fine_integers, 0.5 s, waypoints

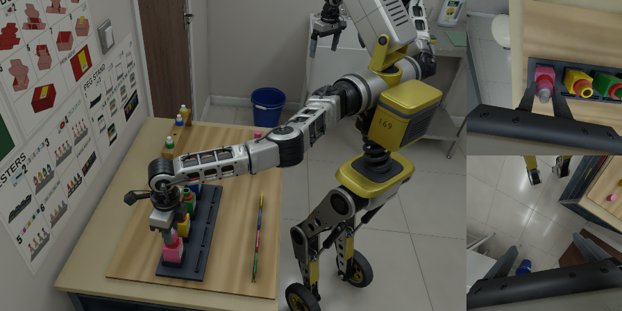R 389 -109 295, 0 0 -100, 0 100 0, 110. L 32 766 134, 0 -1 -100, 67 -74 0, 31. Base. Camera -541 986 899, 62 -45 -64, -57 -82 2
38862,-10944,29471,5,31415,2,11000,3170,76597,13425,29284,11199,-49,3108,0,0,0

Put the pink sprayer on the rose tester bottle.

38862,-10941,29471,4,31415,0,11000,3206,76578,12876,31134,4470,-96,2124,-7,0,0
